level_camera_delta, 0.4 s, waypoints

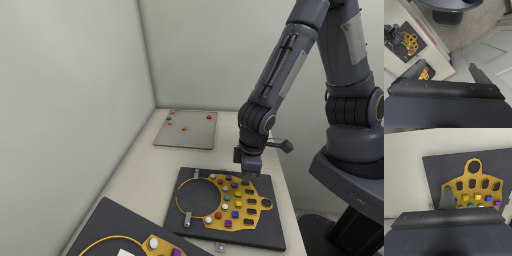R 145 472 397, 0 100 0, -16 0 -99, 0. L 361 52 107, 0 100 0, 64 0 -77, 110. Base. Camera 518, -3 57 82, 100 5 0

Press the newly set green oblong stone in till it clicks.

R501498501500500500523 L500500500500500500500 B500500500
